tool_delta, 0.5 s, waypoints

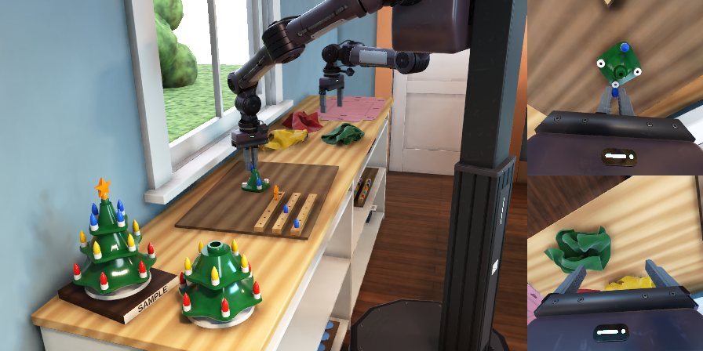R 252 462 1978, 0 100 0, -64 0 -77, 110. L -63 552 1563, 0 100 0, -89 0 -46, 12. Base. Camera 626, -1 35 94, 100 4 0

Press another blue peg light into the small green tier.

R500500500 L501501510500500500488 B500500500
